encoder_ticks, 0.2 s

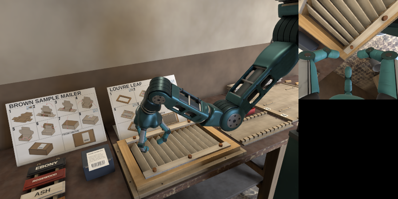R joints -93 37 89 -37 -104 -130, 117 498 955, 0 1 -100, -89 -45 0, 50, tips 0 -33 138, 29 17 138, -29 17 138. Torso joints 675. Base. Camera -435 578 1369, 91 -15 -38, -19 -98 -8
988,2471,3063,1622,863,567,50,0,-33,138,29,17,138,-29,17,138,675,0,0,2048

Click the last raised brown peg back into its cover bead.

999,2501,3079,1620,831,530,49,0,-34,138,28,17,138,-28,17,138,675,0,0,2048
